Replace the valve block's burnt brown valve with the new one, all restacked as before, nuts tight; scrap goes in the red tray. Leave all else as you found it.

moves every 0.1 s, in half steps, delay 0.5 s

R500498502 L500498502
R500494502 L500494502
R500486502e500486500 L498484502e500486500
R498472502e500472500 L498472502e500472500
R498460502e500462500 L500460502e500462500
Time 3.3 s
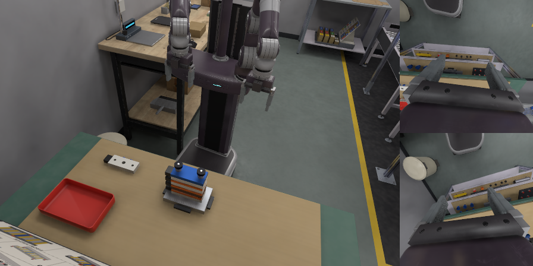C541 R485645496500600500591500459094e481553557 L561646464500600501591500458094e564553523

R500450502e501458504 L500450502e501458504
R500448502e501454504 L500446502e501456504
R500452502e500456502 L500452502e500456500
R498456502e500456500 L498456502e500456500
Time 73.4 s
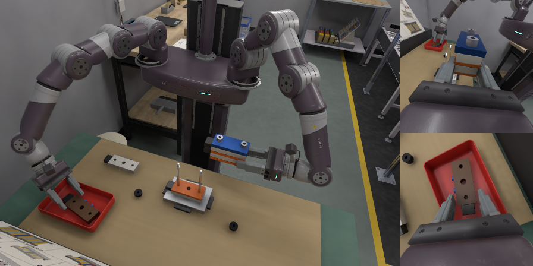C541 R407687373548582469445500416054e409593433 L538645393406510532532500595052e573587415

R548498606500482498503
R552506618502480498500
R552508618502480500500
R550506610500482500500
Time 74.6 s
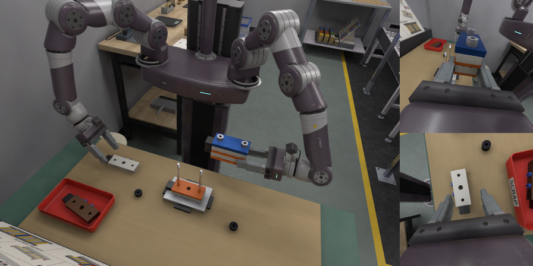C541 R428679419553582481468499405064e409564445 L538645394406510532532500595052e573587415

hold
hold
R500500502
hold
R498500504
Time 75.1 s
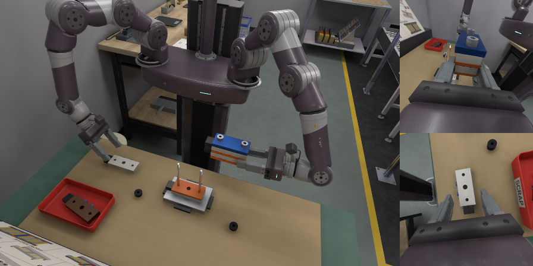C541 R429679421554583482469500405064e409563445 L538645393406510532532500595052e573587415

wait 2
R500508504
R502520504
R502534506
R502542506500502500500
R500540506
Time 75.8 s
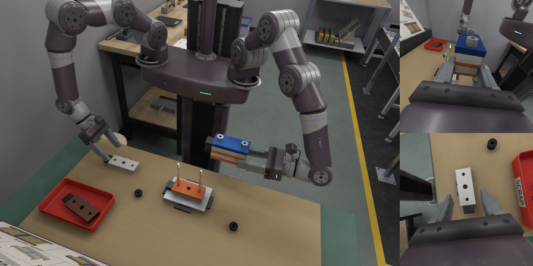C541 R428679421554583482469500405064e409563445 L538645393406510532532500595052e573587415

R498532504
R498520502
R500512502
hold
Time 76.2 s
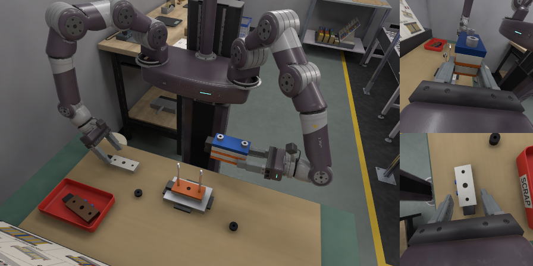C541 R429683422554582483469500405064e408567444 L538645393406510532532500595052e573587415

hold
hold
R500498502500500500460
R500498502500500500460
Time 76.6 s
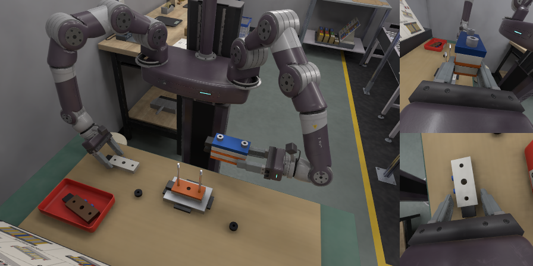C541 R429691422554582482468500405064e406574443 L538645393406510532532500595052e573587415

R500500502498500500460
R500500502500500500490
R500500502500500500490
R500500502500500500490
hold
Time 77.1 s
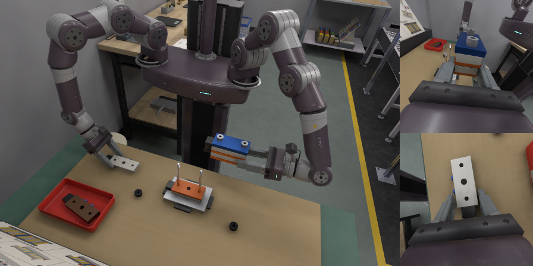C541 R429691422554583482468500405045e406575443 L538645393406510532532500595052e573587415

hold
hold
hold
hold
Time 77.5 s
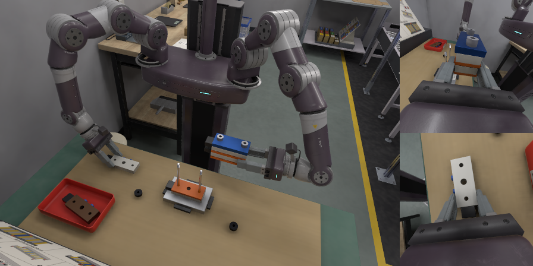C541 R429691422554583482468500405045e406575443 L538645393406510532532500595052e573587415

R500492502
R502482502
R510462498
R520444491
R537428479
R551418470
R563410464
R569406459
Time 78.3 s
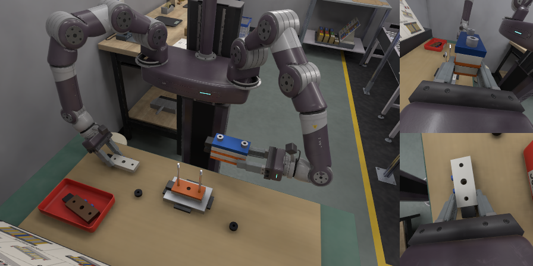C541 R429689422553583482468500405045e407573443 L538645393406510532532500595052e573587415

R570406457
R573410459
R575424461
R579440461
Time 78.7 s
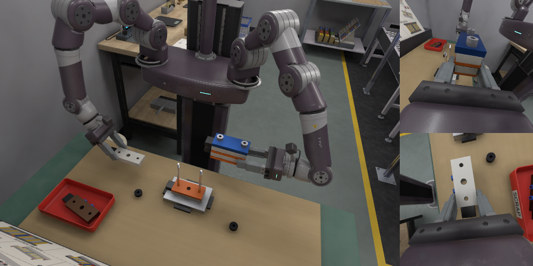C541 R438673416553583482468500405045e415560442 L538645393406510532532500595052e573587415

R583462461
R587480461
R591492463500500496500
R591498467
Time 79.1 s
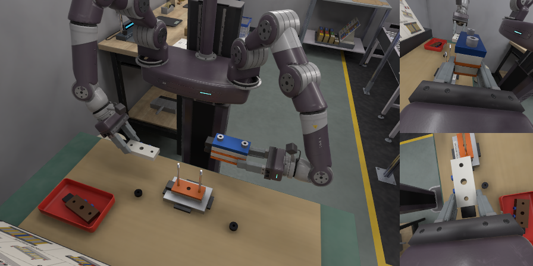C541 R453654407552583482468500405045e431544443 L538645393406510532532500595052e573587415

R585498469
R575498471
R555498480
R534498487
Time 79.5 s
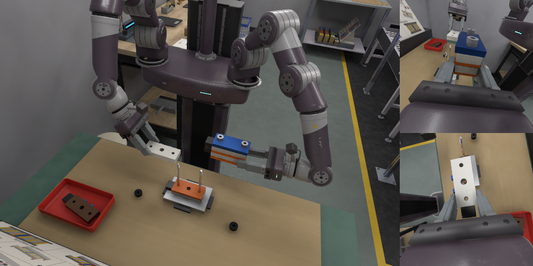C541 R469648399552583482468500405045e445539443 L538645393406510532532500595052e573587415

R514498495
hold
hold
hold
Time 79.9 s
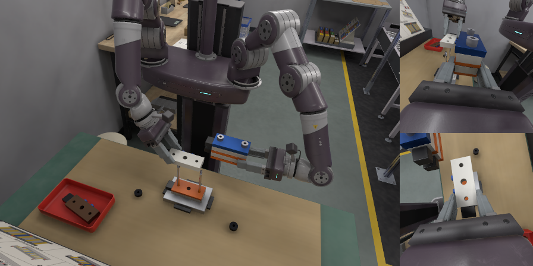C541 R489648391553583482468501405045e456541439 L538645393406510532532500595052e573587415

hold
R498500502
R498502502498500498500
R498506502
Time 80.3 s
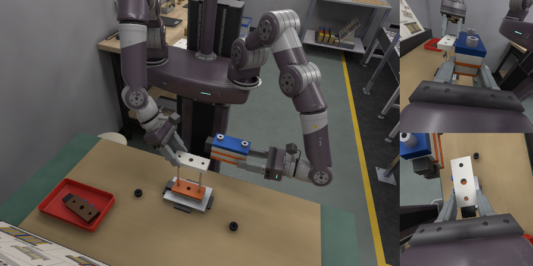C541 R492648390554583482468500405045e459542438 L538645393406510532532500595052e573587415

R496510502
R496512502
R498514504
R498514504
R498510502498500498500
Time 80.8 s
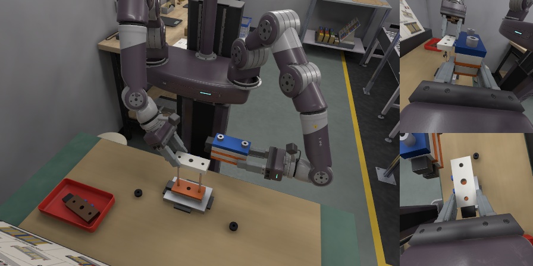C541 R492649390554582482468500405045e459542438 L538645393406510532532500595052e573587415

R500508502
R500504502
hold
hold
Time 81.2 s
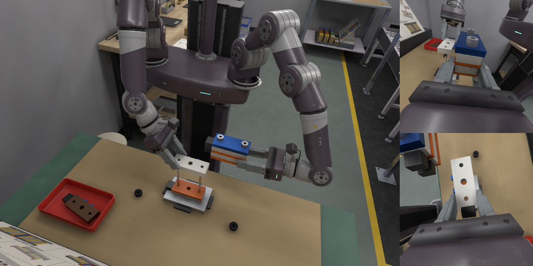C541 R492653390554582482468500405045e459544436 L538645393406510532532500595052e573587415

hold
R500502504
R500512502
R500526502
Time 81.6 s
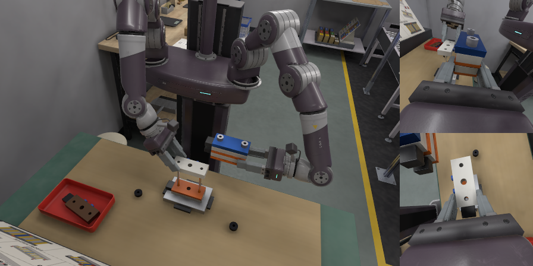C541 R492655390554582481468500405045e458546435 L538645393406510532532500595052e573587415

R500538502
R500546502
R500548502
R500550502
R500550502
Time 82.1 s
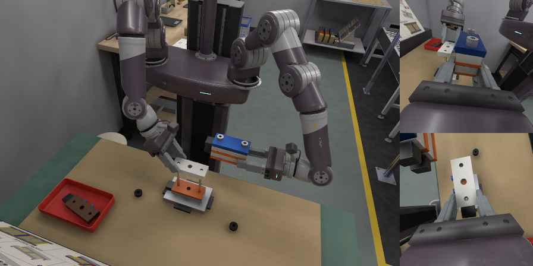C541 R492657390554582481468500405045e458547435 L538645394406510532532500595052e573587415

R500546500
R500540500
R500530500
R500520500
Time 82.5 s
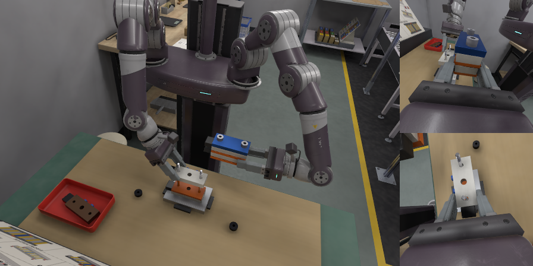C541 R492667390555582482468500405045e459555430 L538645393406510532532500595052e573587415

R500512500
hold
R500500500
Re504498492
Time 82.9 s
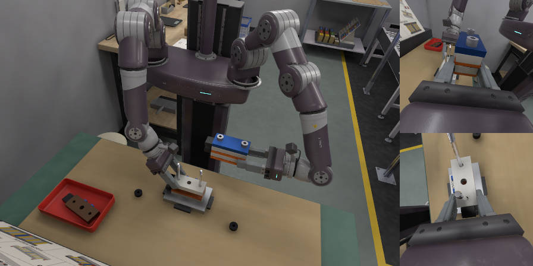C541 R492677390555582482468500405045e459564427 L538645393406510532532500595052e573587415

hold
hold
R502500500498500500516
hold
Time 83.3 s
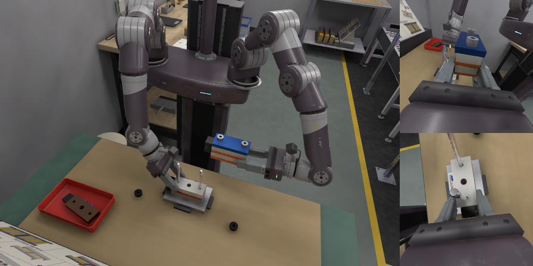C541 R492680390554582482468500405045e459567426 L538645393406510532532500595052e573587415

R500500502500502500500
hold
R496496504
R492490506
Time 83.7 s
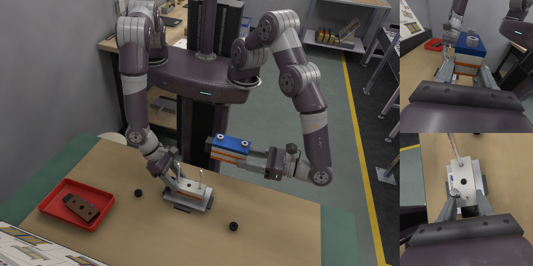C541 R492680390554582482468500405048e459567425 L538645393406510532532500595052e573587415

R488482508
R478470509500498502500
R468464511502494506497
R456466512507484516500
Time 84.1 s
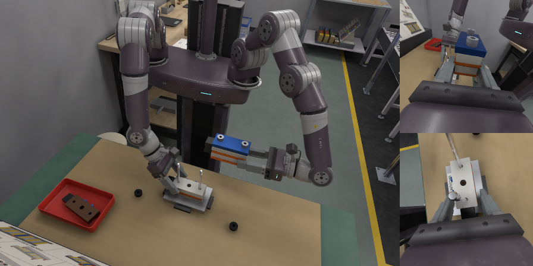C541 R492680389554582481468499405061e459567425 L538645393406510532532500595052e573587415

R446474510509472528500
R436486504508458542497 L494494502
R430496499506446552495 L488496500
R434502494500432548500 L478496497
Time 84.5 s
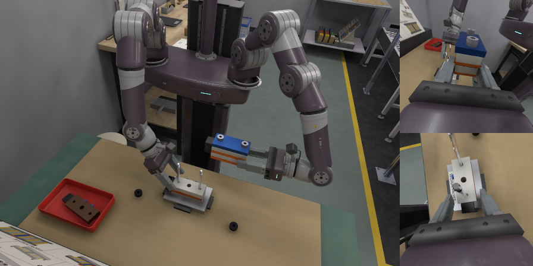C541 R489676391553583482469499405061e457564427 L538645393406510532532500595052e573587415

R444506494493420538500 L470494495
R456510496493406526500 L464494495
R468512497493394516500 L460494493
R474512499492390510500 L460494491
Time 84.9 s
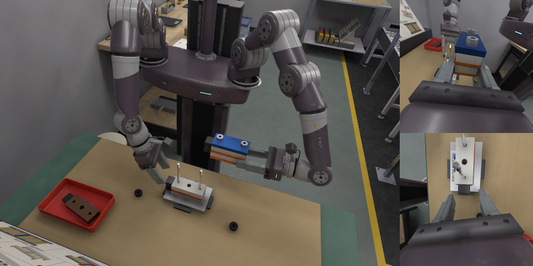C541 R477671391536593496493499400053e455556428 L537645393406510531532500595052e573587415

R476512497492388506497 L462496491
R478514497494388504500 L462496491
R478514497492390502500 L462494491
R478514497492390500500 L460494491
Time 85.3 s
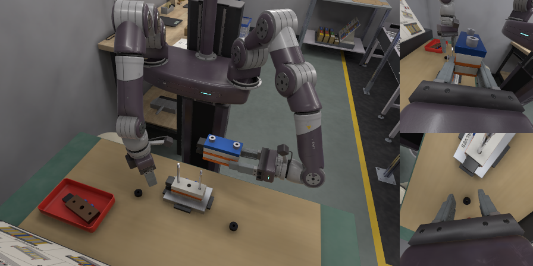C541 R467673389512599506553499415053e458557426 L531645392406510532532500595052e570586414

R480514497492390500500 L460494493
R482512497492398498500 L460494493
R484510497494410498497 L462494491
R488506498496432498500 L464496491
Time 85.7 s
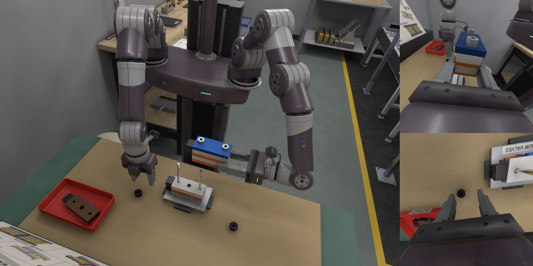C541 R462676388502600507599499483050e459561425 L522645389406510532532500595052e565586412

R494502500498458498500 L468496493
R496500502498480498500 L476494497
L486494499
L494494500
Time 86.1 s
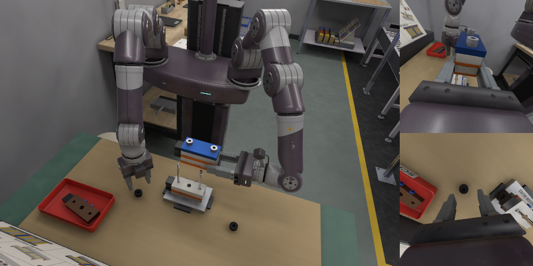C541 R458679387500600501581500558050e458562424 L514645387406510532532500595052e560586411

R500498502
L498496504
L498496504
hold
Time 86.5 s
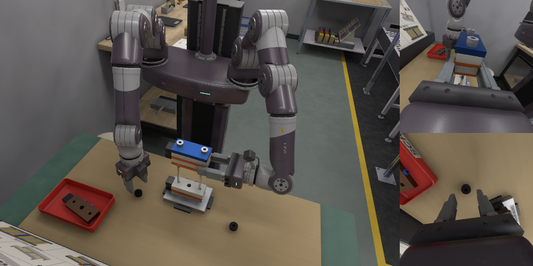C541 R457680386501600500562500578047e456563424 L508645385406510532532500595052e556586409

hold
R498506502 L498496504
R498518502 L500500504
R498532502 L500504502
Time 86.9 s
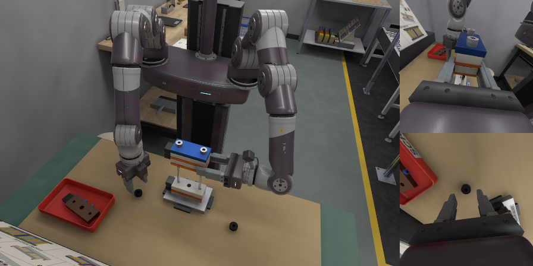C541 R457680386500600500562500578047e456563424 L507645385406510532532500595052e556586409

R498542502 L498508502
R498542502 L498510502
R498534504 L498512504
R500522504 L498512504
R500512504500500500460 L498508504
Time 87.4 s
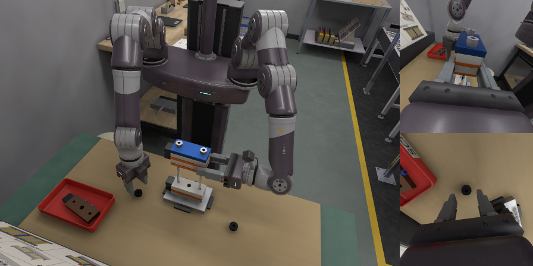C541 R457683386500600500562500578047e456565424 L507646385406510532532500595052e556586409

R500504502500500500460 L500504504
R498500502500500500460 L500502504
R498498502498500500490
R498498502498500500490 L498496502500500502500
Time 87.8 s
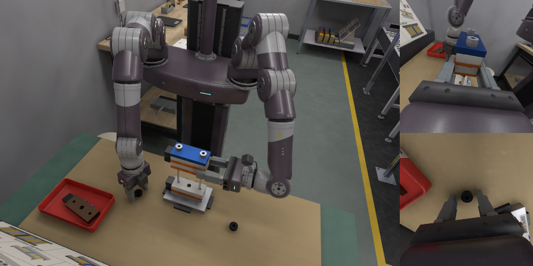C541 R456692386500600500563500578047e456572421 L507649385406510532532500595052e556589409

R498498502500500500490
hold
hold
R500498504
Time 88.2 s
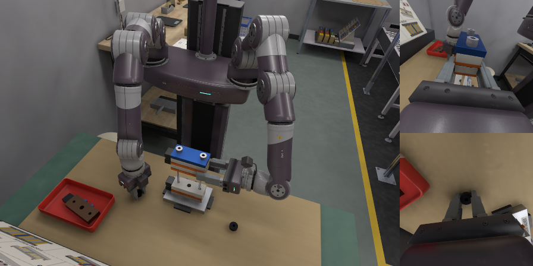C541 R457693386500600500563500578025e456574421 L507651385406510531532500595052e556591408

hold
hold
hold
R498490502500498500500 L498500504
R498476502500494500500 L498506504
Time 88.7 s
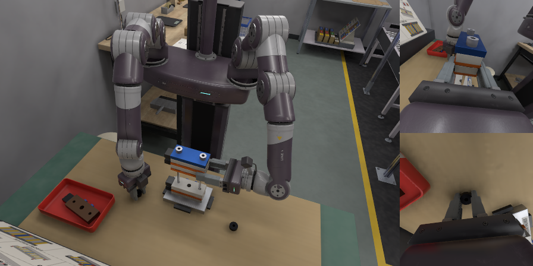C541 R456693386500600500563500578025e456574421 L507651385406510532532500595052e556591408

R500452504500484500500 L498514504
R500428504500472500500 L500520504
R500402502500456500500 L500526504
R500386504500442500500 L498530504
R504380506502432500500 L498532504
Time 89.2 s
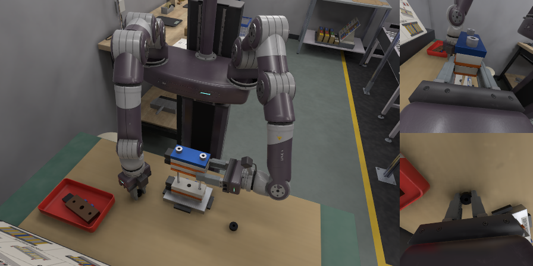C541 R457693386500600500562500578025e456573421 L507651385406510532532500595052e556591408

R510386506502426500500 L498532502
R526408505502416500500 L498532504
R544434506502406500500 L498530504
R562458510502398500500 L498528502
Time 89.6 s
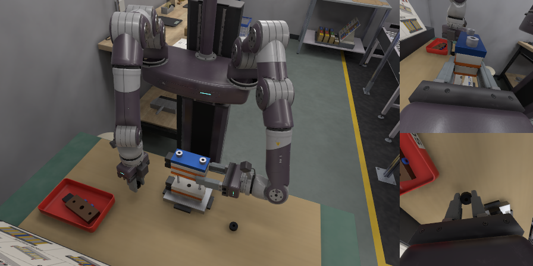C541 R457678386500600499545501590025e457561425 L507657385406510532532500595052e556596407

R576474511500390498500 L500526502
R582482511500386498500 L500520504
R582484511500388498500 L498512504
R576484511500396498500 L498504504
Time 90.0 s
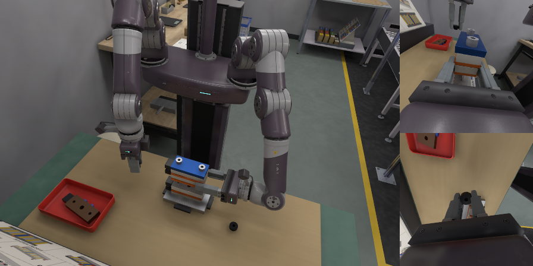C541 R460655386500600499490501600025e458545434 L507665385406510532532500595052e556603406

R566486510500408498500 L498500504
R548488506500432498500
R530492505500458498500
R514496503500480498500
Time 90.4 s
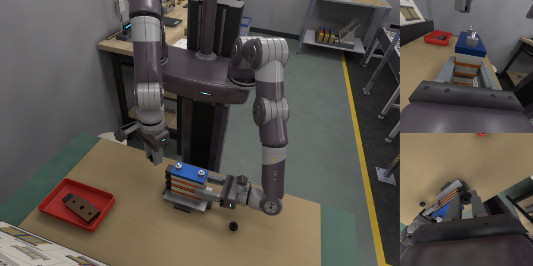C541 R475649388499600500422499562025e467542438 L507671385406510532532500595052e556609406

hold
hold
R498498504500500500500
hold
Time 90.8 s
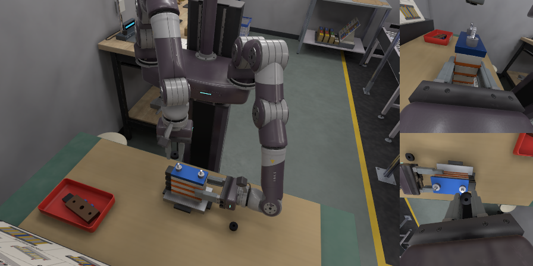C541 R489646389499600500400499500025e474541439 L507673385406510531532500595052e556611406

hold
hold
R498504502
R498512502
R498522504
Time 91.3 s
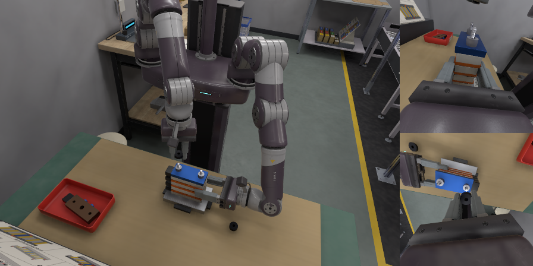C541 R491646390500600500400500491025e475541440 L507673385406510531532500595052e556611406

R498526504
R498522504
R498514502
R498506502
hold
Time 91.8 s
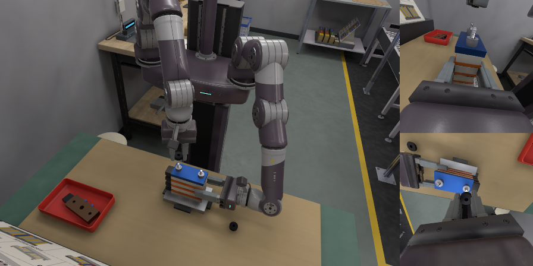C541 R491648389500600500400500491025e475542439 L507673385406510531532500595052e556611406

R498498504
hold
hold
R498500504
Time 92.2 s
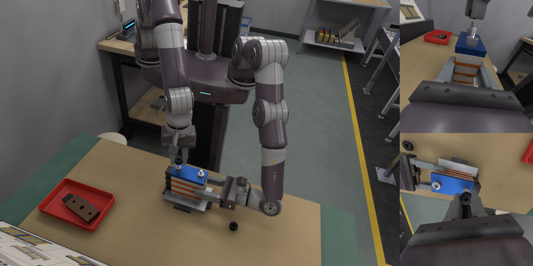C541 R491653390500600500400500491025e476545437 L507673385406510531532500595052e556611406

R498504504
R500510504
R500512502
R498514502
R498514504 L498500502500500498514
R498508504
R498502502500508500500
